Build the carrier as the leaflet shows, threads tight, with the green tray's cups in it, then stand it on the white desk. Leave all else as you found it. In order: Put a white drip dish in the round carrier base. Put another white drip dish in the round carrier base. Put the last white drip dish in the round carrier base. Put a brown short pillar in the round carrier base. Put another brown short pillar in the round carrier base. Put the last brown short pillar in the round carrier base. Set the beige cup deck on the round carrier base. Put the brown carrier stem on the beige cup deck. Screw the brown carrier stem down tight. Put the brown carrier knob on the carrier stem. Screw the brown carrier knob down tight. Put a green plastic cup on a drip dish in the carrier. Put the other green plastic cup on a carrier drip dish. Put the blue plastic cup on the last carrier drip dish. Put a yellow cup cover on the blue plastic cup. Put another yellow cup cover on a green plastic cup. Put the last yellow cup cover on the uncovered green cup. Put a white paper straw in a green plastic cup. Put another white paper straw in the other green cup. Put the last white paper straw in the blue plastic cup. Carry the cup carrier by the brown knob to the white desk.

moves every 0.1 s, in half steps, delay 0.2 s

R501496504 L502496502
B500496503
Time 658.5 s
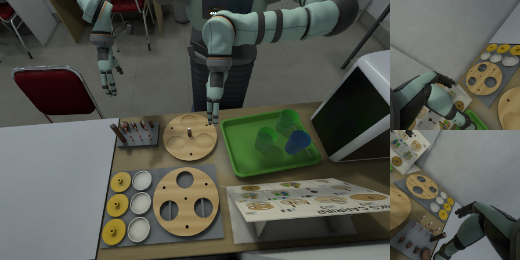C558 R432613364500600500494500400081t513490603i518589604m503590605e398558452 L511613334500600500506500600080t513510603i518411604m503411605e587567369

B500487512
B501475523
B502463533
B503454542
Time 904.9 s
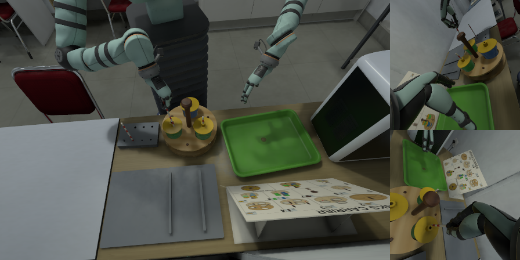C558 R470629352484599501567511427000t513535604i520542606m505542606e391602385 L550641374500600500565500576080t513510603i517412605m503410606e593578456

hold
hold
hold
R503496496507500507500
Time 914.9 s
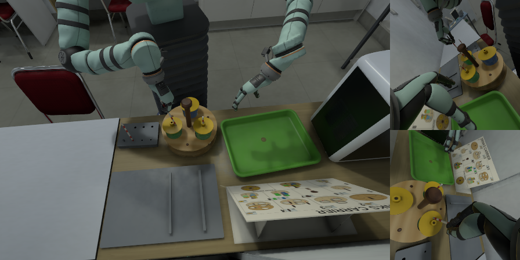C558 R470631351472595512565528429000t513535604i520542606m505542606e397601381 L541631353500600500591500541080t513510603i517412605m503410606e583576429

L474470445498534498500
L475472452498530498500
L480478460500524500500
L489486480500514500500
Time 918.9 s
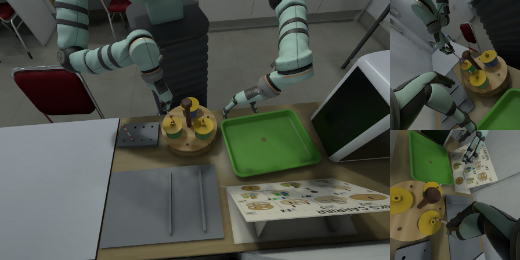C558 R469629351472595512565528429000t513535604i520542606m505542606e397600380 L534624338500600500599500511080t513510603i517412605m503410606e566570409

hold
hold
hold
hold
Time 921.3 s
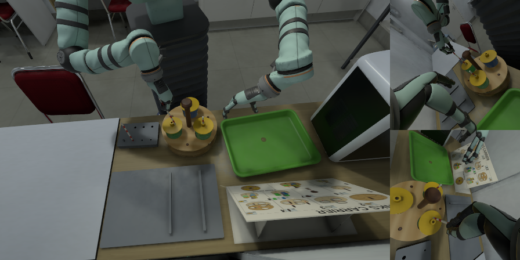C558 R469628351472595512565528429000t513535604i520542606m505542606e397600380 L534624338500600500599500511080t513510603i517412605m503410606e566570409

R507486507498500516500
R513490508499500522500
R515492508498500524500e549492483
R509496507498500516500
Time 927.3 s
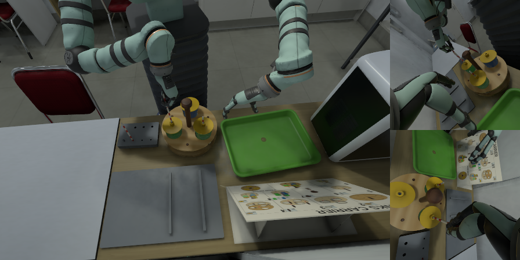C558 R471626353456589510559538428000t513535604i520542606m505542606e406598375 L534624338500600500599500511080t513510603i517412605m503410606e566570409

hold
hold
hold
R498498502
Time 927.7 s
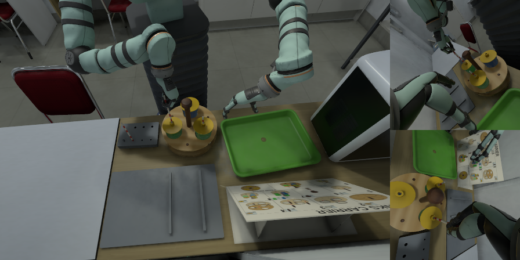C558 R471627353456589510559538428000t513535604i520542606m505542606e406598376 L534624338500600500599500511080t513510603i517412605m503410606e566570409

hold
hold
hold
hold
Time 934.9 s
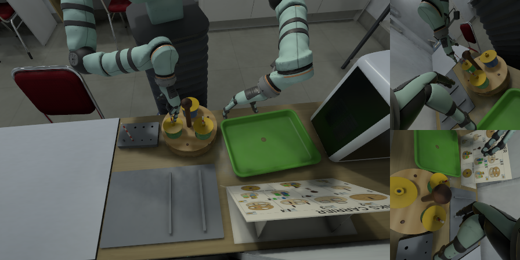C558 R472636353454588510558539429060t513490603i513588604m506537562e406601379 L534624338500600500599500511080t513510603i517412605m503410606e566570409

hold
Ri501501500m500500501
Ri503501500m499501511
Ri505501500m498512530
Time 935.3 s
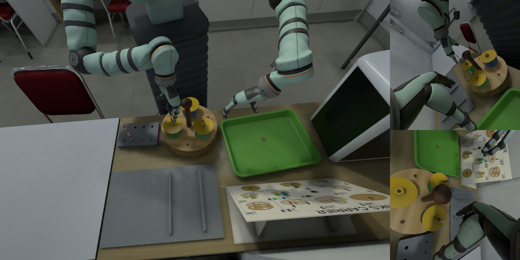C558 R472636353454588510558539429060t513490603i513588604m506537562e406601379 L534624338500600500599500511080t513510603i517412605m503410606e566570409

Ri506500500m499537539
Rm501545529
Rm502536512
Ri501503499m501521501
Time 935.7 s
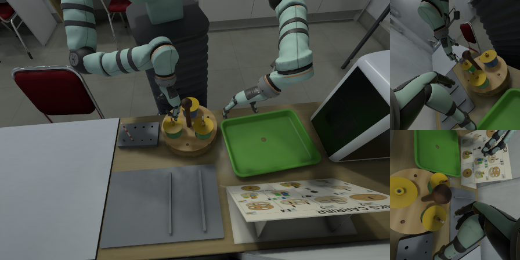C558 R472636353454588510558539429075t513490603i519586605m504568604e406601379 L534624338500600500599500511080t513510603i517412605m503410606e566570409

Rm500510499
hold
Rm500502500
hold
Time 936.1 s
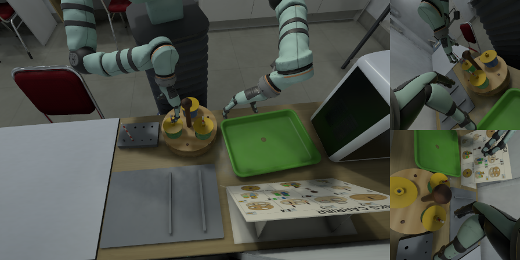C558 R472636353454588510558539429081t513489603i520587605m505589605e406601379 L534624338500600500599500511080t513510603i517412605m503410606e566570409

R488498500498500498500t500511501i500494500m500493500
R464500499497500491500t500516501i500489500m500487500
R442504497495500483500t500516501i500488500m500488500
R424506494492500474500t500514500i500489500m500488500
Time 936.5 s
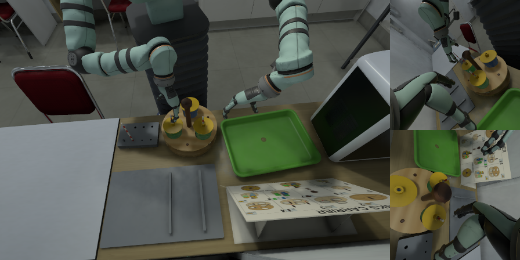C558 R470636352455589510559537428076t513495604i520583606m505585605e405601379 L534624338500600500599500511080t513510603i517412605m503410606e566570409

R412506495490498470500t500513500i500487500m500488500
R406506494489498468500t500512500i500488500m500488500
R404508491489498468500t500511500i500488500m500488500
R402508491489498468500t500509500i500489500m500488500
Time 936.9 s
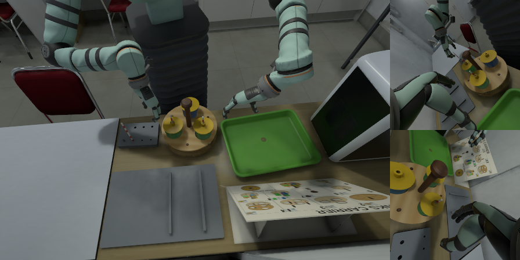C558 R451639350477597502566517427039t513515604i520565605m505567605e375597390 L534624338500600500599500511080t513510603i517412605m503410606e566570409

R406508494489498468500t500499500i500499500m500499500
R414508495489498468500t500499500i500499500m501500500
R432512496490500474500t500503500i500497500m500496500
R456522497493500483500t500501500i500498500m500498500
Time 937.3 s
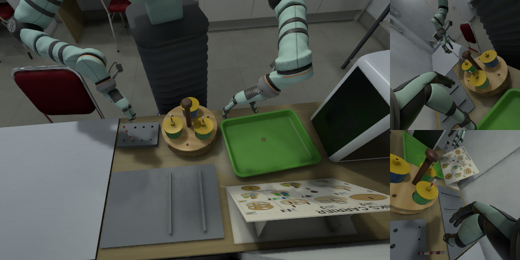C558 R431641348501600493569495428027t513520604i520559605m505560605e352583405 L534624338500600500599500511080t513510603i517412605m503410606e566570409

R478522499496500489500t500501500i500499500m500499500
R492510499t500501500i500499500m500499500
hold
Rt500502500i500498500m500498500
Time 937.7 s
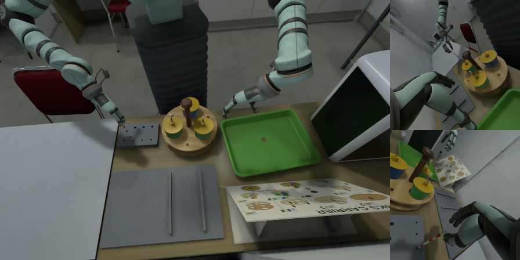C558 R425645348510599490568486428022t513522605i520556605m505557605e349581410 L534624338500600500599500511080t513510603i517412605m503410606e566570409

hold
hold
Rt500501500i500499500m500499500
R501496504
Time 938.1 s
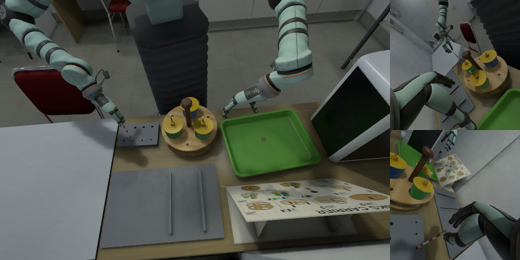C558 R425645348510599490568486428019t513523605i520554605m505555605e349581411 L534624338500600500599500511080t513510603i517412605m503410606e566570409

Rm500499500
hold
R502498502
hold
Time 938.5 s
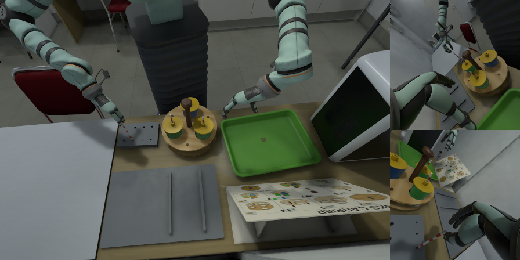C558 R425645348510599490568486428018t513524605i520554605m505554605e349581411 L534624338500600500599500511080t513510603i517412605m503410606e566570409

R502500502
R502512502
R502528502
R502532502
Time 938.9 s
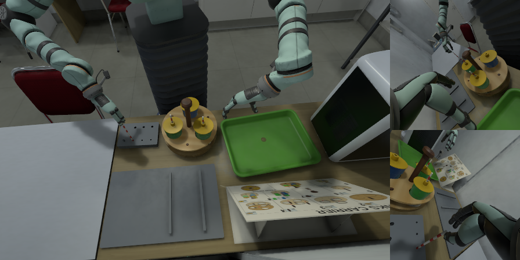C558 R425646348510599490568486428017t513524605i520554605m505554605e349581411 L534624338500600500599500511080t513510603i517412605m503410606e566570409

R502530502
R502518502
hold
R500498502
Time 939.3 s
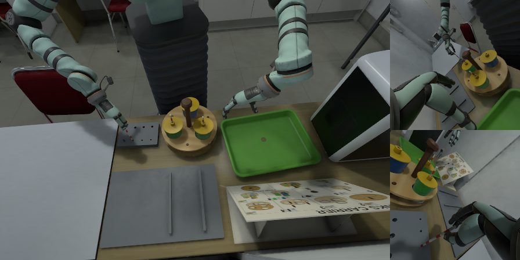C558 R425653348510599490568486428017t513524605i520554605m505554605e351585411 L534624338500600500599500511080t513510603i517412605m503410606e566570409

Rt500503500i500497500m500497500
Rt500505500i500495500m500495500
Rt500505500i500494500m500495500
Rt500505500i500494500m500495500
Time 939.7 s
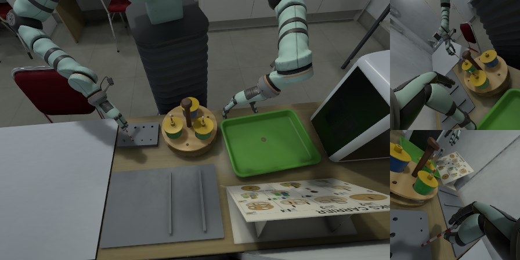C558 R425653348510599490568486428013t513526605i520551606m505552605e352586412 L534624338500600500599500511080t513510603i517412605m503410606e566570409

Rt500505500i500494500m500495500
Rt499505500i500494500m500495500
R502494502t499505500m500495500
R502474502i500498499m500499499
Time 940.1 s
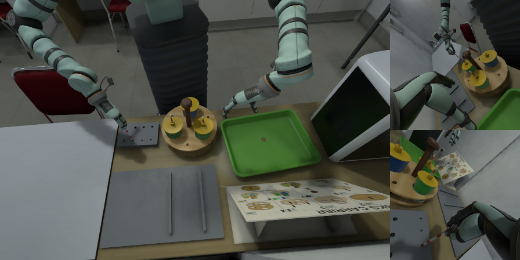C558 R425653348510599490568486428000t513532605i520544606m505546606e352586411 L534624338500600500599500511080t513510603i517412605m503410606e566570409

R505454505t500501499
R521448511
R541450520
R566456532502498500500
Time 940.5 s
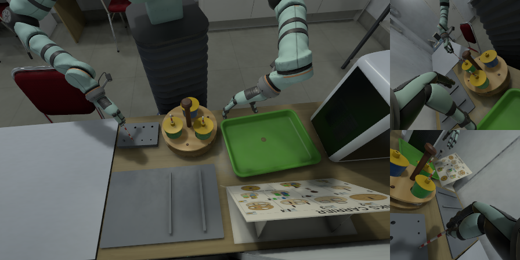C558 R427645348510599490568486428000t512533605i520543605m505545605e350583411 L534624338500600500599500511080t513510603i517412605m503410606e566570409

R583458539
R591458542500498500500
R590458544
R588456544500498500500
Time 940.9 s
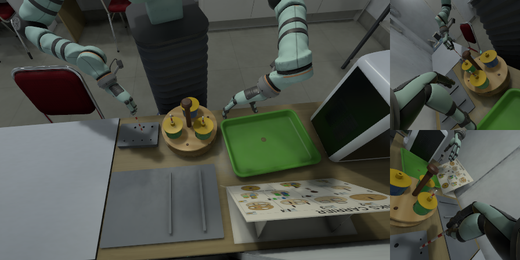C558 R441638355510599490569487428000t512533604i520543605m505545605e355589411 L534624338500600500599500511080t513510603i517412605m503410606e566570409

R588456544500496500500
R588456544
R588456544
R588454544500498500500
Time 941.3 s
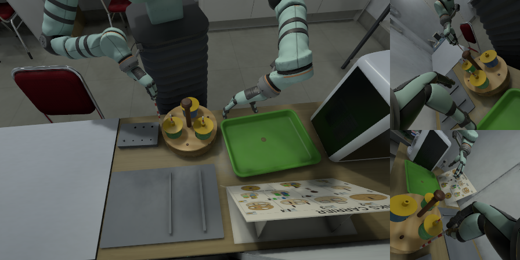C558 R461629364510599490570486430000t512533604i520543605m505545605e369602407 L534624338500600500599500511080t513510603i517412605m503410606e566570409

R586452544
R579456540500498500500
R569462537
R548480528500498500500
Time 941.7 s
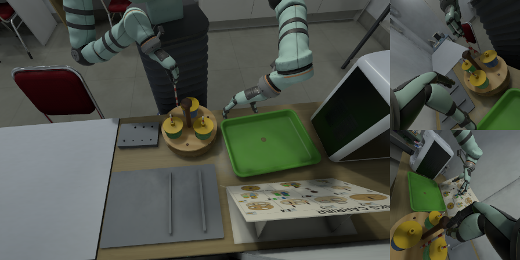C558 R482618374510599491571486431000t512533604i520543605m505545605e398614404 L534624338500600500599500511080t513510603i517412605m503410606e566570409

R528500518e525502496
R509504509
hold
R498498502
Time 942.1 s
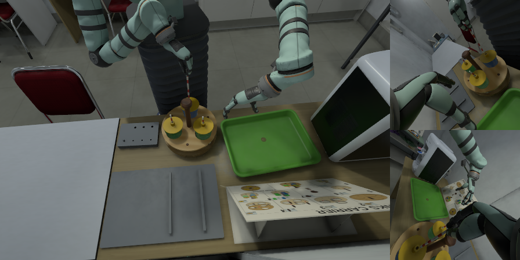C558 R490616378510599491571487431000t512533604i520543605m505545605e407616405 L534624338500600500599500511080t513510603i517412605m503410606e566570409

hold
hold
hold
R498498502
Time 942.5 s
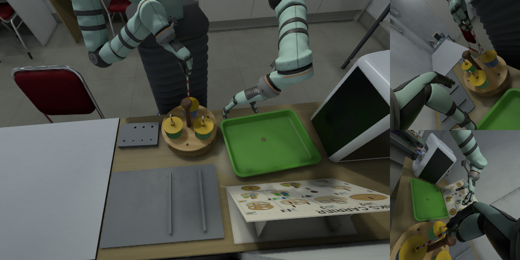C558 R490616378510599491571486431000t512533604i520543605m505545605e407615405 L534624338500600500599500511080t513510603i517412605m503410606e566570409

R496498499
hold
hold
R500498502
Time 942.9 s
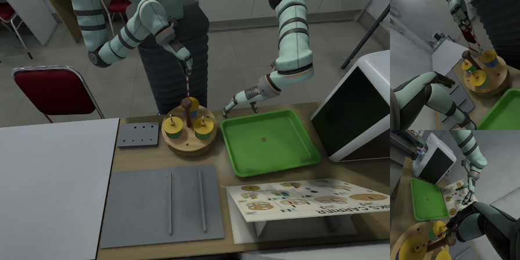C558 R490617378510599491571486431000t512533604i520543605m505545605e406615404 L534624338500600500599500511080t513510603i517412605m503410606e566570409

hold
R501502504
R503510509
R502514510
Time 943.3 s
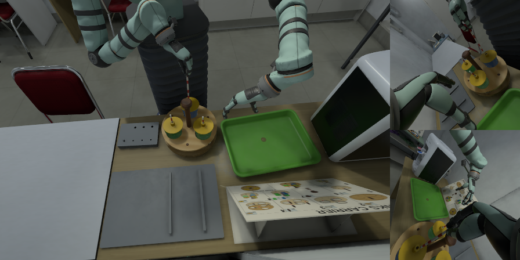C558 R490617378510599491571486431000t512533604i520543605m505545605e406615404 L534624338500600500599500511080t513510603i517412605m503410606e566570409

R499516506
R498512502
hold
R500498502
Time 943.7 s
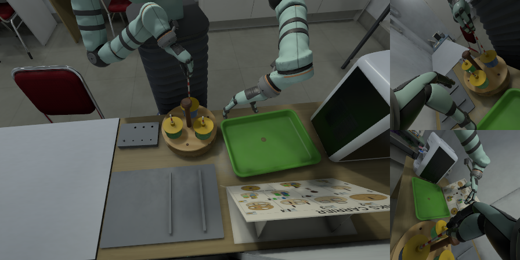C558 R490621379510599491571486431000t512533604i520543605m505545605e404615405 L534624338500600500599500511080t513510603i517412605m503410606e566570409

hold
hold
R496512501502500498500
R494530499503500496500
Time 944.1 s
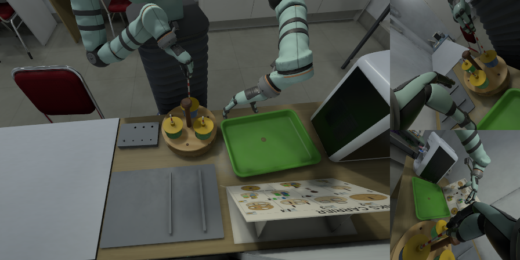C558 R490621379510599491571486431000t512533604i520543605m505545605e404615405 L534624338500600500599500511080t513510603i517412605m503410606e566570409

R494536499503500496500
R494540499503500496500
R496550499
R498560502e476494498
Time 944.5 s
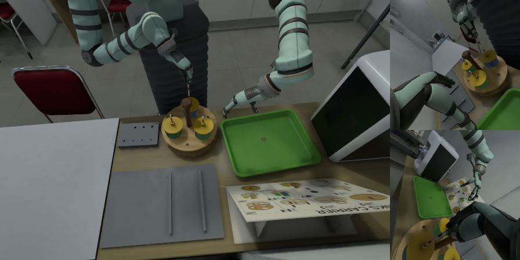C558 R490629379512599493571486431000t512533604i520543605m505545605e398615405 L534624338500600500599500511080t513510603i517412605m503410606e566570409

R500566502e480494497
R500564502
R498554502
R498538502
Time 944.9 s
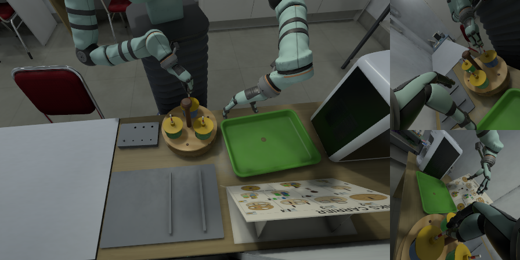C558 R490644379512599493571486431000t512533604i520543605m505545605e394614406 L534624338500600500599500511080t513510603i517412605m503410606e566570409

R500518502
hold
hold
hold
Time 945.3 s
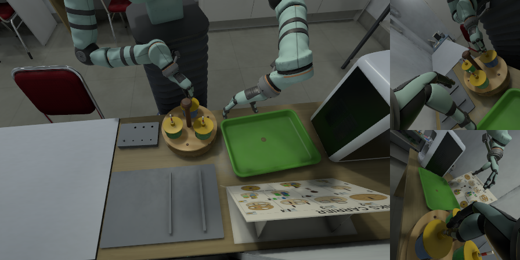C558 R490649378512599493571486431000t513533604i520543605m505545605e394614407 L534624338500600500599500511080t513510603i517412605m503410606e566570409

R500496502t500498500i500503500m500503500
Rt500492500i501510501m500509501
Rt500489500i500513500m500512500
Rt500490500i500512500m500510500
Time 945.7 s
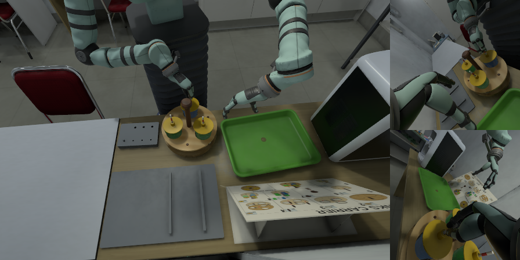C558 R490649378513599493571486431004t512530604i520546605m505549605e394614407 L534624338500600500599500511080t513510603i517412605m503410606e566570409

hold
hold
R498494502
R498474502
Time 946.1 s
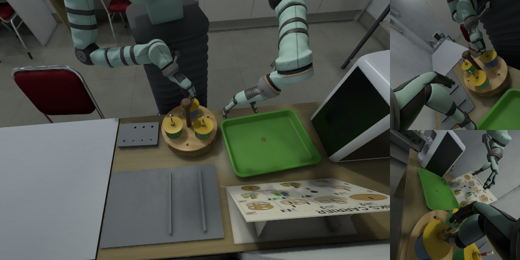C558 R490649379513599493571486431024t512521604i520558605m505558605e394614407 L534624338500600500599500511080t513510603i517412605m503410606e566570409

R500452500t500497500i500502500m500502500
R509432493501508504500t500492500i500508500m500508500
R517420480503516507500t500487500i500513500m500513500e563512498
R514426462505522509500t500487500i500513500m500512500e574510491
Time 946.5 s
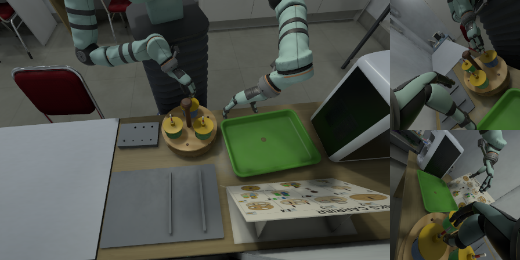C558 R490640378511599493569487429031t512518604i520561605m505561605e397615407 L534624338500600500599500511080t513510603i517412605m503410606e566570409

R505440442506526511500m500508500e575504487
R494462434508526511500e552492467
R484480435507524509500e528486460
R485500453503516507500e512490476
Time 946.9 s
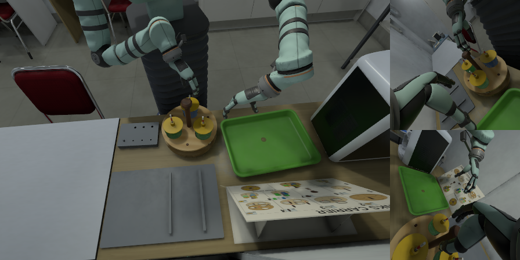C558 R491627366503600498556496417055t512506604i520573605m506573605e410615403 L534624338500600500599500511080t513510603i517412605m503410606e566570409

R489514476501510504500e502496490
R495510493
hold
R500498502
